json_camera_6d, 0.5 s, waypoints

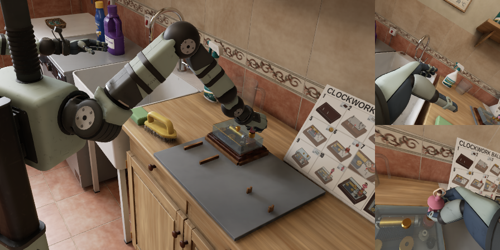R 229 10 1265, -2 45 89, 100 -2 3, 12, tips 13 25 105, 21 49 105, 5 51 105, -9 36 47. L -356 -307 1461, 93 32 -19, -33 47 -82, 81, tips 13 10 103, 18 -89 104, 3 -89 105, -11 -90 102. Base. Camera 761, 3 -86 -51
{"right": {"position": [0.229, 0.010, 1.265], "rotation": [-0.030, -0.892, 0.451, 0.999, -0.016, 0.035], "gripper": 0.012, "thumb": [0.013, 0.025, 0.105], "index": [0.021, 0.049, 0.105], "middle": [0.005, 0.051, 0.105], "ring": [-0.009, 0.036, 0.047]}, "left": {"position": [-0.356, -0.307, 1.461], "rotation": [0.171, -0.824, -0.539, -0.331, 0.468, -0.820], "gripper": 0.081, "thumb": [0.013, 0.010, 0.103], "index": [0.018, -0.089, 0.104], "middle": [0.003, -0.089, 0.105], "ring": [-0.011, -0.090, 0.102]}, "base": [0.000, 0.000, 0.000]}

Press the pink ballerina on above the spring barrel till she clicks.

{"right": {"position": [0.229, 0.006, 1.263], "rotation": [-0.031, -0.892, 0.450, 0.999, -0.018, 0.034], "gripper": 0.001, "thumb": [0.017, 0.050, 0.095], "index": [0.018, 0.038, 0.100], "middle": [0.004, 0.042, 0.102], "ring": [-0.009, 0.036, 0.047]}, "left": {"position": [-0.357, -0.307, 1.461], "rotation": [0.171, -0.824, -0.540, -0.331, 0.469, -0.819], "gripper": 0.081, "thumb": [0.013, 0.010, 0.103], "index": [0.018, -0.089, 0.104], "middle": [0.003, -0.089, 0.105], "ring": [-0.011, -0.090, 0.102]}, "base": [0.000, 0.000, -0.001]}
